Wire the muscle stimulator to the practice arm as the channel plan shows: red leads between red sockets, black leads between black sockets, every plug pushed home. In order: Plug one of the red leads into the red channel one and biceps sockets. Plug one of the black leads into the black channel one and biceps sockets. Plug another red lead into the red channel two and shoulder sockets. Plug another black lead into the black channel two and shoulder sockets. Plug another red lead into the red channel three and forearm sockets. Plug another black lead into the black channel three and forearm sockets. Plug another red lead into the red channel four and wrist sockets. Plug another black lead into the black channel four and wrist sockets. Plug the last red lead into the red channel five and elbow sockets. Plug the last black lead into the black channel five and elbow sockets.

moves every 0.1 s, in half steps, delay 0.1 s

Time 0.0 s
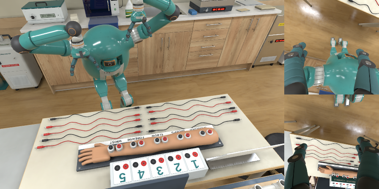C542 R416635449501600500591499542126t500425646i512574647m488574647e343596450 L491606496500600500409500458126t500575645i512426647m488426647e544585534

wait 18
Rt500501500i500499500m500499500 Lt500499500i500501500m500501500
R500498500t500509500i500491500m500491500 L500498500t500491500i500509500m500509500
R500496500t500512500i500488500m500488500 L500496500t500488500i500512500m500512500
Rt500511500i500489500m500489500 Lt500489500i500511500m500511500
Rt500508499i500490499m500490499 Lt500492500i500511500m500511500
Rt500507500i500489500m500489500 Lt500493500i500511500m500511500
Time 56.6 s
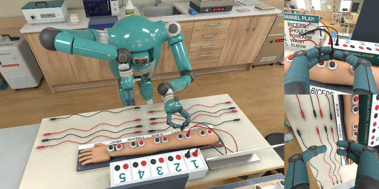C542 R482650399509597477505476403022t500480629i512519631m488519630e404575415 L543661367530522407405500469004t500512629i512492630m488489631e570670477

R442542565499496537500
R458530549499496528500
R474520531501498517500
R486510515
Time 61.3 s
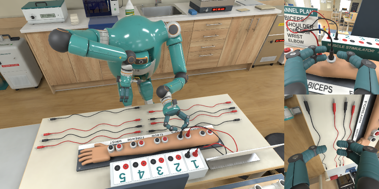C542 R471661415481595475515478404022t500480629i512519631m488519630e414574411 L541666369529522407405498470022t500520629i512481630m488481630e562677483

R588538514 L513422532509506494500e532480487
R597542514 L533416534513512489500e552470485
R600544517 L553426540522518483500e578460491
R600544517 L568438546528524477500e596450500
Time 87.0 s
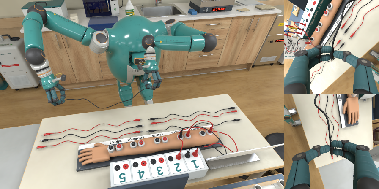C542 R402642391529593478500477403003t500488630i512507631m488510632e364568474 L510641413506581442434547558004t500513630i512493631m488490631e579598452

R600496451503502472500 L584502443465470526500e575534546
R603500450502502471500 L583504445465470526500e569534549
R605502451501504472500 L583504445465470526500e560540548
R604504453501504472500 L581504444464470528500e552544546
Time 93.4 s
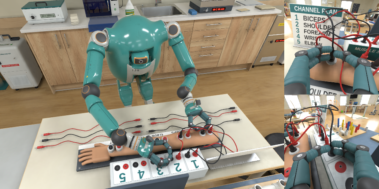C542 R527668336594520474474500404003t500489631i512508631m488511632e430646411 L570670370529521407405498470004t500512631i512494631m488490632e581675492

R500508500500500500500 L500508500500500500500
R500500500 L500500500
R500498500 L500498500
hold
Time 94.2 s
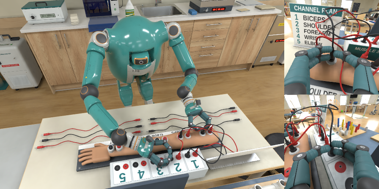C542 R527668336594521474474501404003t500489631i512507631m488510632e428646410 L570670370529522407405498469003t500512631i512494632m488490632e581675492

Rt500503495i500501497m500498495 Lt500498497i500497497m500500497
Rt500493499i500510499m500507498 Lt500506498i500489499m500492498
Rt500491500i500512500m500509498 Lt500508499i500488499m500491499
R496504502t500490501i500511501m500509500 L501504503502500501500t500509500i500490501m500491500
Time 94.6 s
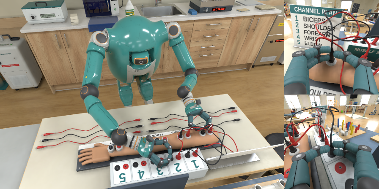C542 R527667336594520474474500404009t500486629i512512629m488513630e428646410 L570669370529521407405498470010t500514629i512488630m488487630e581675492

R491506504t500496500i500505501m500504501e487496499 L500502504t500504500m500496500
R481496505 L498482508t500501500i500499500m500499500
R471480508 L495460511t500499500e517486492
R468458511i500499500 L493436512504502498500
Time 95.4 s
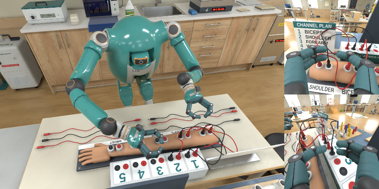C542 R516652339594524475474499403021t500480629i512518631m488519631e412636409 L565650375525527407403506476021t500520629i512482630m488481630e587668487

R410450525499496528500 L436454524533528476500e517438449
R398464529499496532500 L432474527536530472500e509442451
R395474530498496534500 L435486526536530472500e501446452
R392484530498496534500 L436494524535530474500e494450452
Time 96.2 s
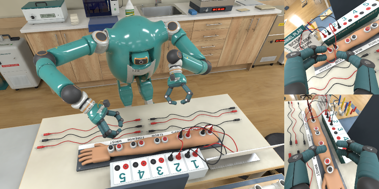C542 R472641351573564477483485403021t500480629i512518631m488519631e382604420 L537641386506565424414542529021t500520629i512482630m488481630e588644466

R391498532499496537500 L434498523535530474500
R391498532498496538500 L432506524535530474500e460438454
R391498532498494538500 L431520526535528474500e465426458
R393500533499494537500 L431538526532526475500e465426465
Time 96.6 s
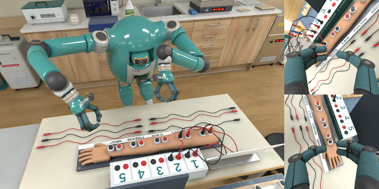C542 R448641358554581477491479403021t500480629i512518631m488519631e373594430 L522642391506581442433546558021t500520629i512482630m488481630e580632455

R394508531499496537500 L429558527531526477500e458436469
R397520531500496535500 L428570526531526477500e445458471
R400534530499496532500 L428580526532526478500e432476473
R403546528499496528500 L425582527531528479500e420486477
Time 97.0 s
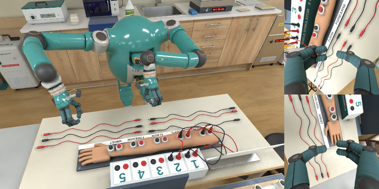C542 R425644364532592478500476403021t500480629i512518631m488519631e368588440 L508656397513591460454541579021t500520629i512482630m488481630e570619448

R408552528498498527500 L427578528530526478500e412500484
R408558528499498525500 L429576527527524479500
R407560530499496525500 L439568524523522481500
R407558530499496525500 L455548517517516487500
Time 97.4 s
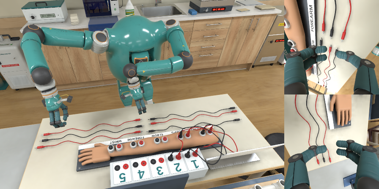C542 R404656370514596477507475403021t500480629i512518631m488519631e364584449 L493672403522595477475528593021t500520629i512482630m488481630e551619444

R408558528498498527500 L472530511511510493500
R408560528498498527500 L488514504
R410558529499496525500 L497506501501502498500
R416554526500496523500
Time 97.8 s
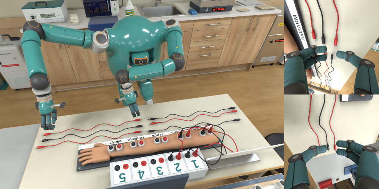C542 R384669376496597475514476404021t500480629i512518631m488519631e363581454 L488678405526595483483522596021t500520629i512482630m488481630e541622444

R423548523499498521500 L500500500500500500500
R443536517500500516500
R465522511498500511500
R485512505
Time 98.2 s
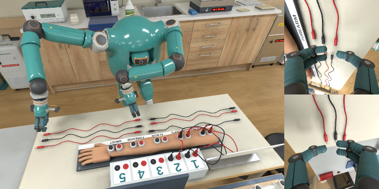C542 R369678380484595474519477404021t500480629i512518631m488519631e363580455 L488678405526595483483522596021t500520629i512482630m488481630e541622444

R495504501501500503500
hold
L500500500
hold
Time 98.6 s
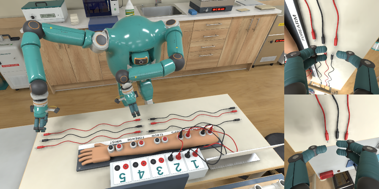C542 R368679380482595474519478404021t500480629i512518631m488519631e363580455 L488678405526595483483522596021t500520629i512482630m488481630e541622444

R502508501 L500508500
R502518501 L500520500
R502534501 L500536500500498500500
R500546500 L500546500
R501548503501498498500 L500548500
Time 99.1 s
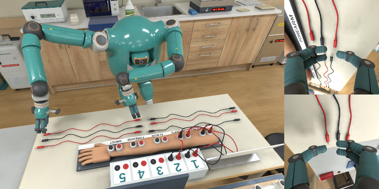C542 R368683381482595474519478404021t500480629i512518631m488519631e363582453 L488682405526595483482522596021t500520629i512482630m488481630e541624445

R502540501 L500542500499498502500
R501532503 L499532502
R502526501 L499526502
R500516500 L500518500
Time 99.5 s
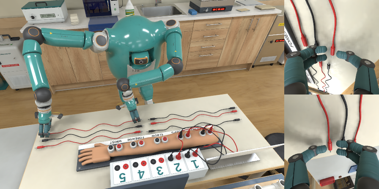C542 R368692381483595474520478404021t500480629i512518631m488519631e363586450 L488691405526595483481522596021t500520629i512482630m488481630e540629446

R500510500 L500510500
L499504502
hold
hold
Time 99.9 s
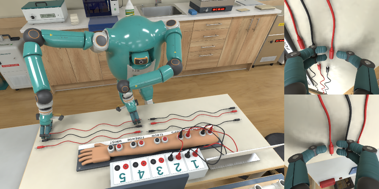C542 R368694381483595474520478404021t500480629i512518631m488519631e363587449 L487694405526595483481522596021t500520629i512482630m488481630e540630446

hold
R500502500 L501502498
R498504499 L501506498
R498506499t500505500i500495500m500495500 L503508499t500496500i500505500m500505500
Lt500496501
Ri500495500m500494500 Li500505500
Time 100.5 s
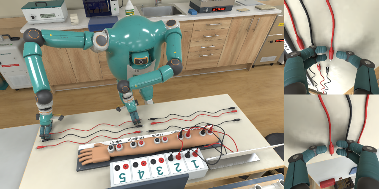C542 R368695381483595474520478404019t500481629i512518631m488518631e363588448 L487694405526595483481522596019t500518628i512482630m488482630e540631446

Rt500503501i500495500m500494500 Lt500497501i500505500m500505500
Rt500503501i500495500m500494500 Lt500497500i500505500m500505500
Ri500495500m500494499 Li500505500m500505500
Rt500503500i500495500m500499499 L502504497t500497501i500505500m500505500
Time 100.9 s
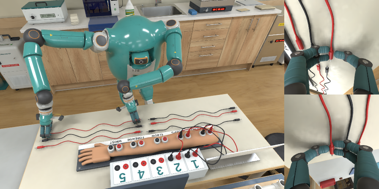C542 R368695381483595475520478404008t500486629i512511631m488511631e363588448 L488694406525595483481522596009t500514629i512489630m488488630e540631446

Rt500498500i500495500 Lt500501501i500505500m500499500
R499506497t500502498i500498498m500497498 L501506498t500499499i500502499m500502499
Rt500508495i500494496m500491496 Lt500493496i500506496m500507496
Rt500514492i500490493m500487493 L501508498t500487492i500509493m500511493
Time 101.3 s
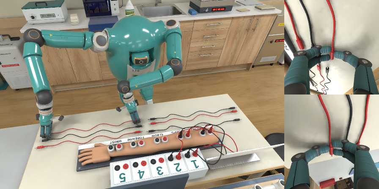C542 R368695381483595474520478404005t500486629i512508631m488510630e363588448 L488694405526595483481522596006t500514629i512492631m488490631e540631446

R499506497t500515491i500488493m500486492 Lt500485492i500512493m500513493
R499508497i500489493
Rm500485492 L502508497
Lt500485491m500514492
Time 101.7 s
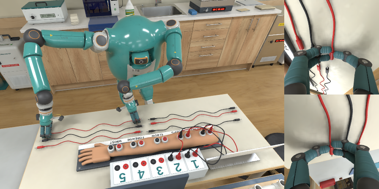C542 R368695381483595474520478404004t500487629i512507630m488510631e363588448 L488694405526595483481522596004t500513628i512493630m488489631e540631446

hold
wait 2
R499500497 L502502497
R501490498 L502490497
R504470498498500499500 L502468497497498501500
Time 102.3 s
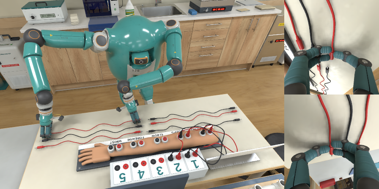C542 R368695381483595475520478404004t500487629i512507630m488510631e363588448 L488694405526595483481522596004t500512629i512493630m488489631e540631446

R511448497498500496500t500513492i500491495m500487493 L501444498495498504500t500486491m500514493
R522432495500502488500t500512493i500492496m500488494 L508422495492494509500t500489493i500509495m500512494
R534420490502502482500 L512408491486488515500
R545412483502502478500 L516398486483486520500t500488493e555458494
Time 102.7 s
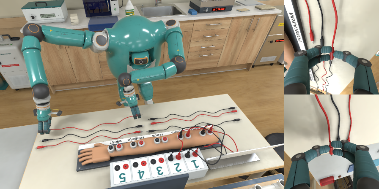C542 R371683380488596474517476404004t500487630i512507630m488510631e363583452 L489681404522595479477526594004t500513630i512493630m488490631e544626445

R554410481503504476500 L519394484480484525500e559458496
R556408481502504473500 L519390484477482526500e557460499
R556408481503504472500t500513492i500491495m500487493 L519392484478482524500t500487492m500512494
R556408481503504472500 L521400480477482526500t500488493
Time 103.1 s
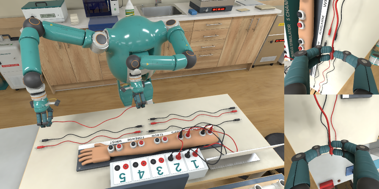C542 R383663376505597476511475404004t500487630i512506630m488510632e363578457 L492658401508594466460535585004t500513630i512493631m488490631e556618444

R559412480502502473500m500488493 L525418478476480528500
R566424477502502473500 L532444475474478531500t500488492
R572440474502504471500 L535468470471478532500
R584462469503504469500 L540490466469476535500
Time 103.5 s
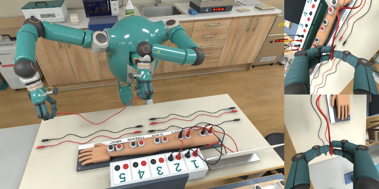C542 R397645372524594477504476403004t500487630i512506631m488510632e363578457 L498642396495586449441539571004t500513630i512493631m488490632e567615447

R595482467503504469500 L541500464468476537500
R604496465502504471500 L542504462468476537500t500487491i500510494m500513493e558552535
R606500464502504471500 L542502462467476534500t500488492m500512493
R606502464503504469500 L542504462467476534500
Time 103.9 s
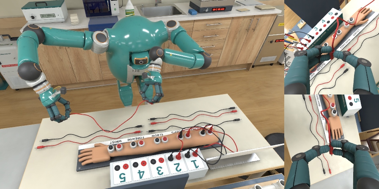C542 R419641365544587478496478403004t500487630i512506631m488510632e365584449 L506641387485568428420534549004t500513630i512493631m488490632e580625453

R606504464503504469500i500491494m500487493 L540504461468476537500
R606502464501504468500m500488493 L542504462468474537500t500487491m500513493
R606502464501504468500m500487492 L542502462468474537500e513566541
R606504464500504469500m500488493e531534449 L540502461467476534500t500485490i500511493m500514492e505562538
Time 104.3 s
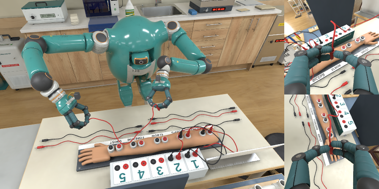C542 R445641357565573479488483402004t500487630i512506631m488509632e370594434 L516641378485542411404517524004t500513630i512493631m488490632e587642464

R608502465500504469500t500514491i500490494m500486492 L540500461470480531500t500486491
R608502465503504469500t500516490i500489493 L533504469478484524500t500485490
R606504464503504469500t500514491i500490494 L524508477486488515500t500486490m500513492
R606504464501504468500i500491494m500487492 L513508487491494506500t500487492i500510494m500512493
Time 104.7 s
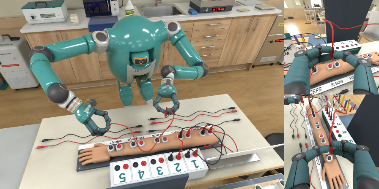C542 R469641349579557478482488402003t500487630i512506631m488510632e379603423 L523641371491524403401502510004t500513630i512493631m488490632e585652469

R608504465501504468500 L505510496496498502500
R605510466502504471500t500515490i500489493m500485492e560552455
R602516466501504472500t500516489i500488492m500484491
R600528467501504475500t500517488m500484490
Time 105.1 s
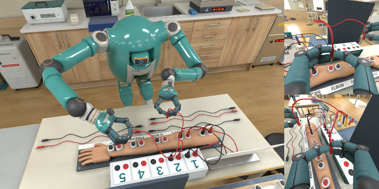C542 R489642343588541477478494403003t500487630i512506631m488510632e388612416 L524642370491523403400501509004t500513630i512493631m488490632e585654470

R595544471502504478500i500487492
R588550472500504481500e580584481
R577554474500502484500e580578488
R558548482500502488500t500514491i500490494m500486492
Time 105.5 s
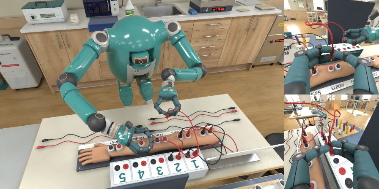C542 R509651337593527475475499403003t500487630i512506631m488509632e405627409 L524642370491523403400501509004t500513630i512493631m488490632e585654470

R541538487500502493500t500513492i500491494m500487493
R520524494499502495500
R507516500
R500506500 L498502499
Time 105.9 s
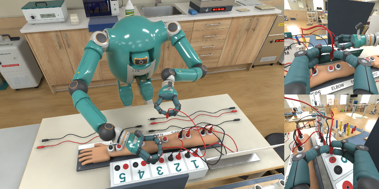C542 R516658334594522475474500403003t500487631i512506631m488509632e416637409 L524642370491523403400501509004t500513630i512493631m488490632e585654470

hold
hold
hold
hold
R501506498
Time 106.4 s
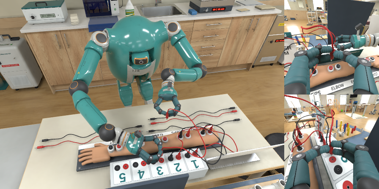C542 R516658334594522474474500404003t500487631i512506631m488509632e416638409 L524642370491523403400501509004t500513630i512493631m488490632e585654470

R501514498502500501500
R502522497
R504524498
R504524498
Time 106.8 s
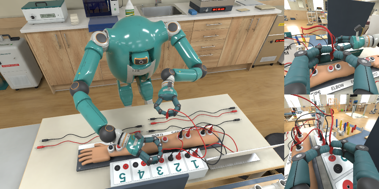C542 R516661334594523475474501403003t500487631i512506631m488509632e418639409 L524642370491523403400501509004t500513630i512493631m488490632e585654470

R504518498502500501500e516518505
R503516499e513516506
R502518501e510512504
R500518500t500514491i500490494m500486492e505508503
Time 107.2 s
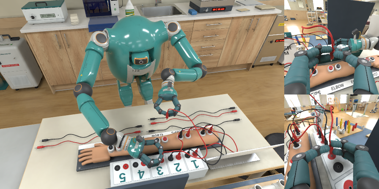C542 R517665333594523475474501403003t500487631i512506631m488509632e421642410 L524642370491523403400501509004t500513630i512493631m488490632e585654470

R500516500500500500500e503508502
R500514500t500516489i500489492m500485491
Rt500517488i500488491m500484490
Rt500518488i500487491
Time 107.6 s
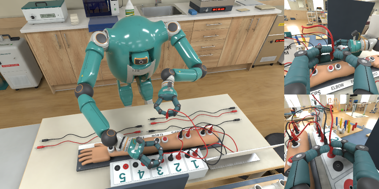C542 R517667333594523475474501404003t500487631i512506631m488509632e422643410 L524642370491523403400501509004t500513630i512493631m488490632e585654470

hold
hold
hold
R500512500
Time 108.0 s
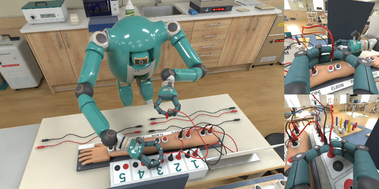C542 R517667333594523475474501404003t500487631i512506631m488509632e422644410 L524642370491523403400501509004t500513630i512493631m488490632e585654470

R500516500t500522483i500484488m500480487
R499524502t500522482i500483487m500479486
R499532502t500523482
R499538502
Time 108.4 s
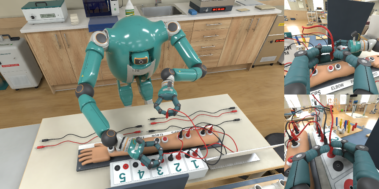C542 R517667333594522475474501404003t500487631i512506631m488509632e422644410 L524642370491523403400501509004t500513630i512493631m488490632e585654470

R499542502
R500534500
R500536500
hold
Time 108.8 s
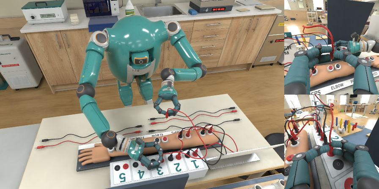C542 R517668333594521475474501404003t500487631i512506631m488509632e423645411 L524642371491523403400501509004t500513630i512493631m488490632e585654470

hold
R500526500
R500518500501500503500
R500508500500500500500
R500502500
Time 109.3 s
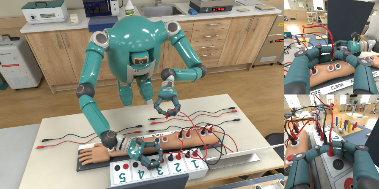C542 R517668333594522475474501403003t500487631i512506631m488509632e423645411 L524642370491523403400501509004t500513630i512493631m488490632e585654470

R500500500
hold
Rt500522483i500484489m500480487
Rt500519486i500486491m500483489
